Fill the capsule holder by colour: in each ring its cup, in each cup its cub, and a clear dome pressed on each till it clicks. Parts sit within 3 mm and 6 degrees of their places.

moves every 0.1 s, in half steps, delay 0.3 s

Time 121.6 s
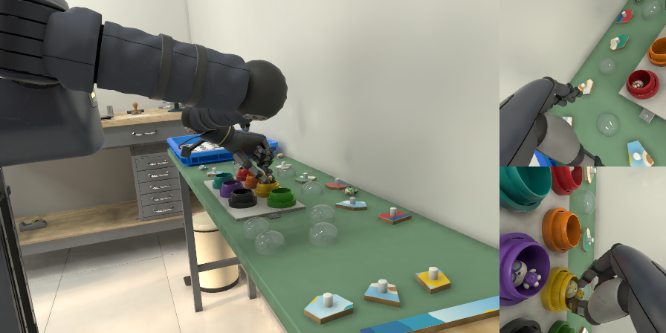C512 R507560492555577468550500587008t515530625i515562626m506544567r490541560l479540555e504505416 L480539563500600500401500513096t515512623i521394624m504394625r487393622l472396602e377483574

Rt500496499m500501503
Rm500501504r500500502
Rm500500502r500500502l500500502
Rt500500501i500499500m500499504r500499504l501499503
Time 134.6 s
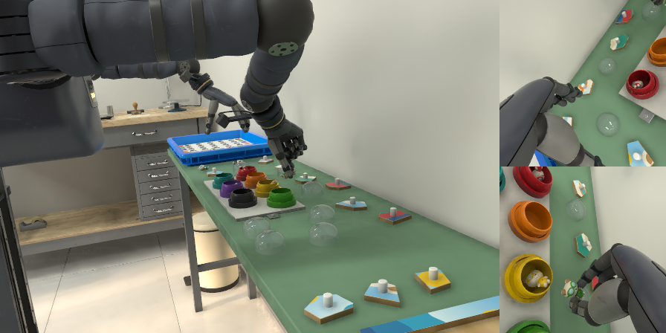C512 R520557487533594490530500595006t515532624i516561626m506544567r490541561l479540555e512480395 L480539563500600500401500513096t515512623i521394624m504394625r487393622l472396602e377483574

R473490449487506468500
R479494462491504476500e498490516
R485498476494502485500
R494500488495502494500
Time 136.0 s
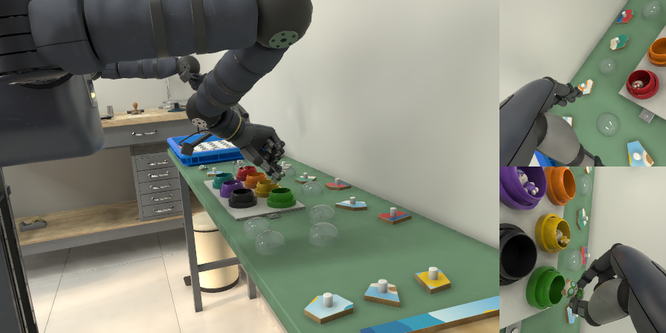C512 R513554472562575477534500594006t515532624i516561626m506544567r490541561l479540555e512479398 L480539563500600500401500513096t515512623i521394624m504394625r487393622l472396602e377483574

R501522498e500534493
R500514500e500520497
R500506500t501505499i500496499r500501499e500510497
Rt500502500i500499500r500500499e500502500
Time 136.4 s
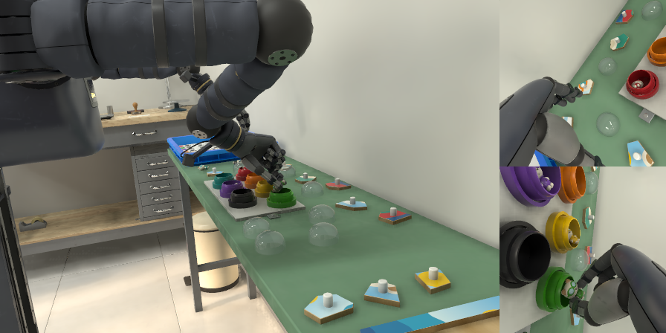C512 R513560472563574477535500594006t515532624i516561626m506544567r490541561l479540555e512486398 L480539563500600500401500513096t515512623i521394624m504394625r487393622l472396602e377483574

R500500500t500499500i500501500r500499500
Rt500498500i500502500r500500501
Rt500497500i500503500
Rt500497500
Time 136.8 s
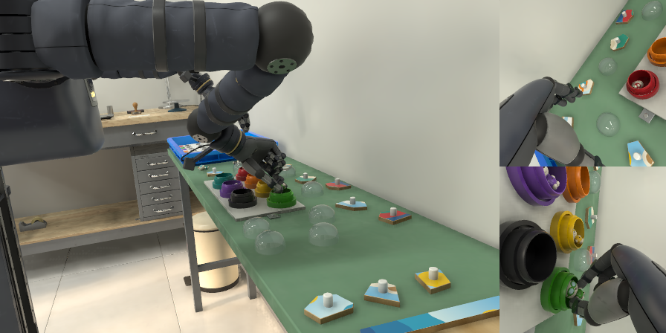C512 R513560472563574477535500594007t515531625i516562626m506544567r491541560l479540555e512487398 L480539563500600500401500513096t515512623i521394624m504394625r487393622l472396602e377483574

Rt500499500i500503500m500500501r500500501l500500501
hold
Ri499503500
Rt500499500i499503500
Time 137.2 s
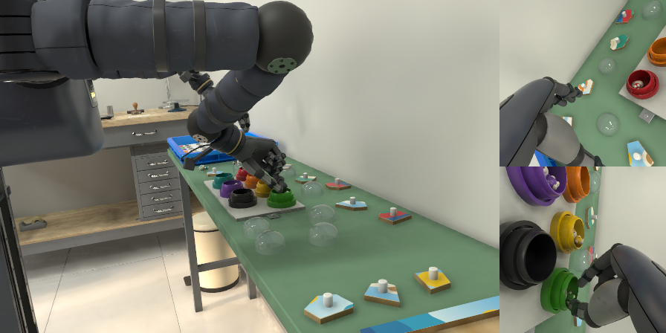C512 R513560472563574477534500594010t515529624i516564626m506544568r491541561l479540555e512487398 L480539563500600500401500513096t515512623i521394624m504394625r487393622l472396602e377483574

Ri499504500
R500494500
R500486500t500498500
Rt500499500i500499500m500500502r500500501l500499501
Rr500500502l500500502
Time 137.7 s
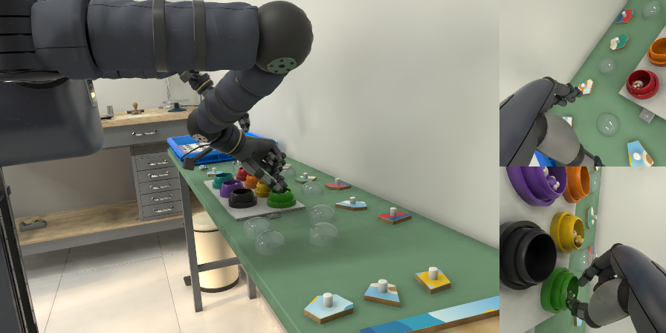C512 R513560472563574477534500594011t515529624i515566625m506544568r491541562l479540556e512487398 L480539563500600500401500513096t515512623i521394624m504394625r487393622l472396602e377483574

Ri500498500m500500502l500500502
Rm500500502r499500502l500500502
Rm500500502r499500502
Rm500500502 Lt517491502i501493497m500497500
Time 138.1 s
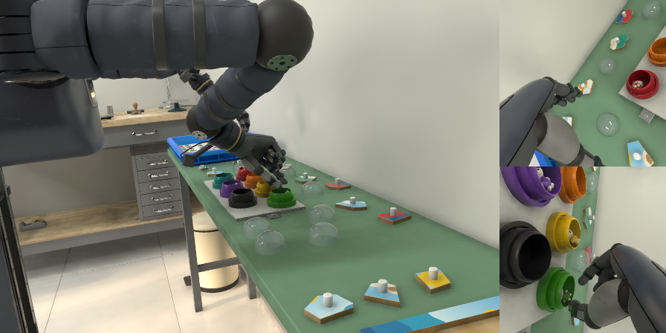C512 R513559472563574477534500594013t515528624i515567625m507544570r491541563l478540557e512486397 L480539563500600500401500513096t515512623i521394624m504394625r487393622l472396602e377483574

Rm500500502r500500502l501499501 Lt548461497i502480490m500484497r499492498l499498499
Lt558431479i504471482m500471491r498479491l496494496
Rm500500502 Lt536413459i505470476m500463482r497474486l492488490
Lt497423456m500471481r496474481l491486488
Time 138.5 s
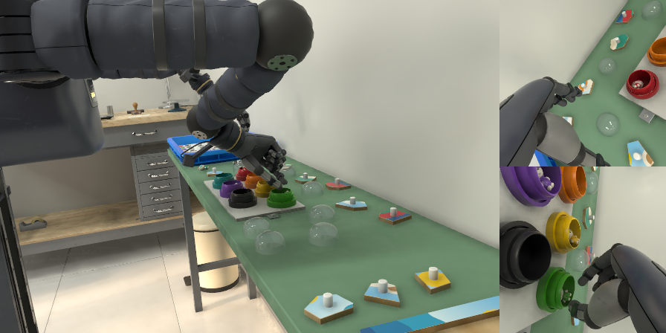C512 R513559472563574477534500594012t515528624i515566626m507544572r490541565l478540559e512486397 L480539563500600500401500513096t538500625i522387621m504388625r487391621l472395602e377483574

Lt480453472l492487487
Lt484481490i500497496r499494495l496495495
Lt495498500i497507507m500506505r500501501l498498497
Lt495512508i491537523m500547523r501522515l500508507
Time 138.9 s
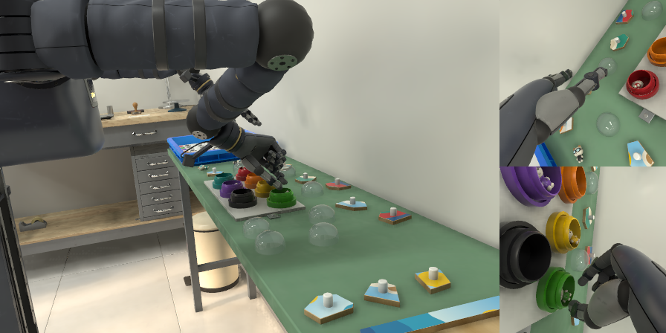C512 R513559472563574477534500594012t515528624i515566626m507544574r490541566l479539560e512486397 L480539563500600500401500513035t567404579i526360602m504349605r483359602l462381590e377483574

Lt487526512i492569525m501592506r504572515l505542516
Lt475538507i496577513m502593466r506594479l514574498
Lt464542494m502555453r506571452l516568465
Lt470541494i501526496r503527454l504537460
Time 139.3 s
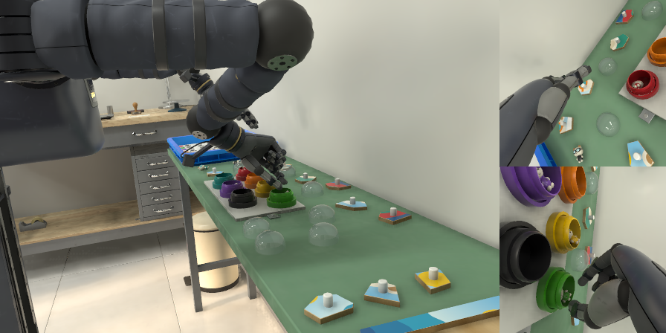C512 R513559472563574477534500594012t515528624i515566626m507544574r490541566l479539560e512486397 L480539563500600500401500513000t558413587i518398625m504401626r484390619l462394599e377483574

Lt473540492i500513497m501503491l505507474
Lt472542490i499510497m500501494r500500492l503500493
R501498498 Lt473542490i499509498m500500495l501499496
R503494492502500501500 L502502504500496497500t475541490i499509498
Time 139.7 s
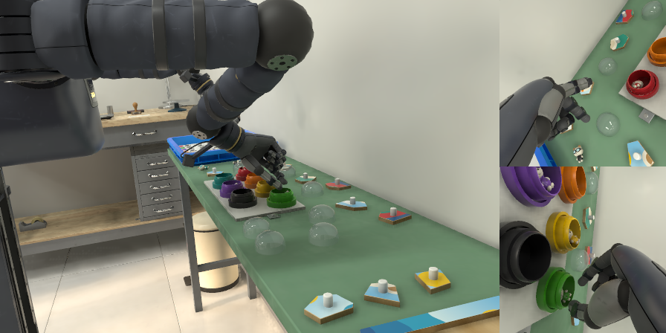C512 R513559472563574477534500594012t515528624i515566626m507544574r490541566l479539560e512486397 L480539563500600500401500513000t552413591i516440628m506456579r490460569l477462564e377483574

R506488482502502504500 L507504510499490494500t487543485i498505498
R511480458504508511500 L514508518500482490500t490530495i498502499
R518476433507512518500 L521512526500474487500t495510499
R525476414509516522500e500470387 L524514531499470484500t497504499i498501500
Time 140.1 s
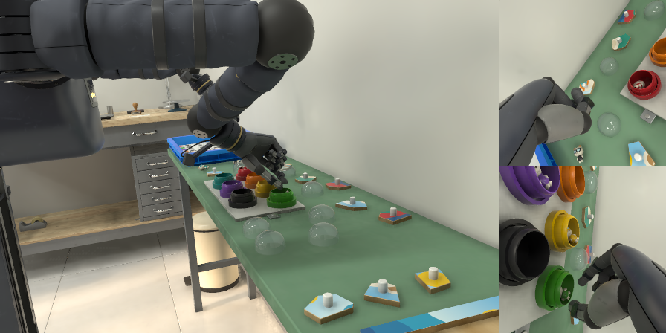C512 R514557470562575477535500594012t515528624i515566626m507544574r490541566l479539560e512485395 L481539564502600500401502510000t531445582i517451625m506456574r490460566l477461560e377483574

R528474403509518524500e489470376 L525514529500468483500t498503499i499502499
R529474402512518524500e476472369 L524514531503468482500t497502499
R528474403513518525500 L526514532505468484500t499501499
R528476403513518525500 L526514532505468484500
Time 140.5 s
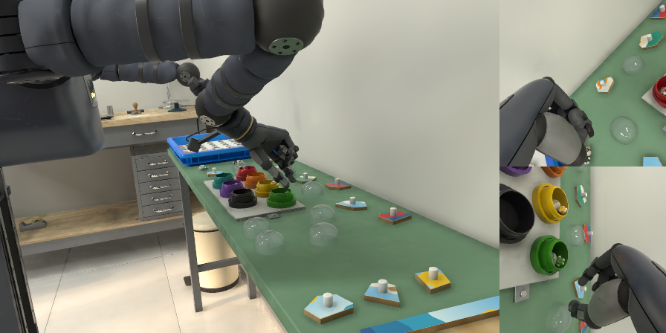C512 R518553453547585476545500589012t515528624i515566625m507544574r490541566l479539560e511480373 L486542570512599501401513489000t525455581i517451625m506456574r490460566l478461560e378484574

R528476401513518522500 L525516529506468482500
R529476399514518521500e428486383 L527514531508468483500
R528476401516518522500 L527514531508468483500
R529476402516518522500 L526514532509466484500
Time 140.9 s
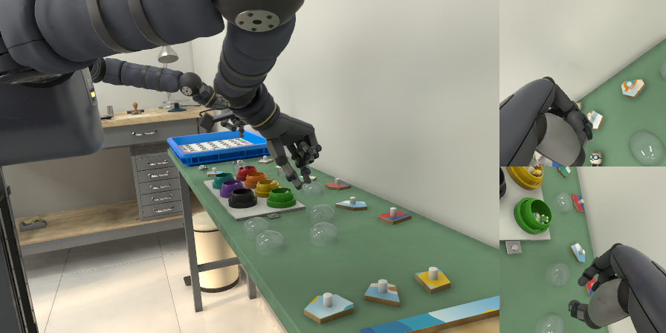C512 R523547432528594481557500582012t515528624i515566625m507544574r490541566l479539560e501476344 L492546578524597509409525467000t524456580i518454624m506456574r490460566l478461560e381485575

R529476402516518522500 L527514531509466484500
R528476403517518520500 L529514532511468486500
R525478411517516518500 L529514532511468486500
R518484433512512514500 L527516531512468487500
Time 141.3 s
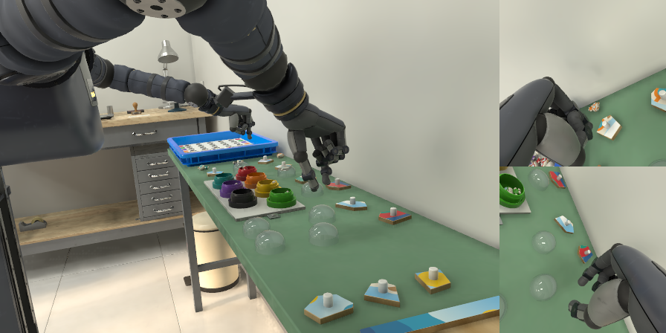C512 R528542411511599490567500574012t515528624i515566625m507544574r490541566l479539560e482476323 L498549585531593521423537448000t524456580i518454624m506456574r490460566l478461560e388491576

R511492458507508508500 L528516529512468487500e554534495
R507496480502504504500 L530518530513468490500
L530516530514468491500
L528516529514468491500
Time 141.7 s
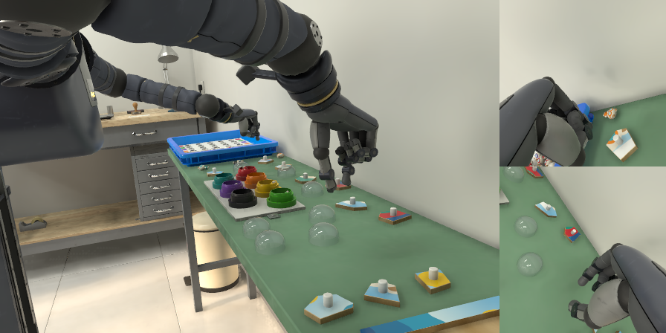C512 R532539396501600500574500568012t515528624i515566625m507544574r490541566l479539560e470479314 L504552592533587536441549436000t524456580i518454624m506456574r490460566l478461560e398499575

L530516530514468491500
L530516530516466492500
L530516530518468493500
L528516529516470495500
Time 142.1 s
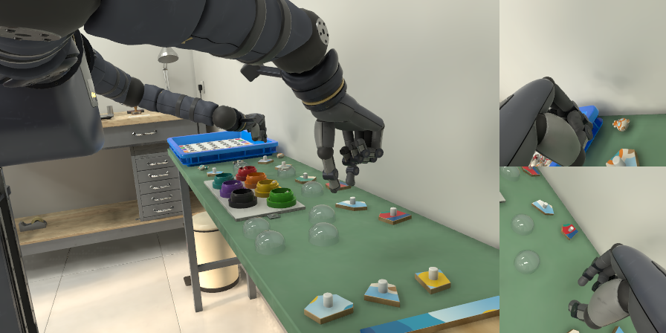C512 R532539396500600500574500567012t515528624i515566625m507544574r490541566l479539560e469479314 L511555599529580552461559430000t524456580i518454624m506456574r490460566l478461560e411507571

L528512526514472495500
L521508518511478496500
L513506512508486499500
L505504506506492499500
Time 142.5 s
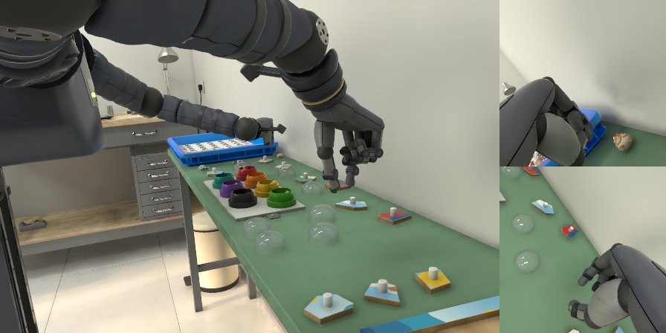C512 R532539396500600500574500567012t515528624i515566625m507544574r490541566l479539560e469479314 L517558606519573566480569430000t524456580i518454624m506456574r490460566l478461560e426515564

hold
hold
hold
hold
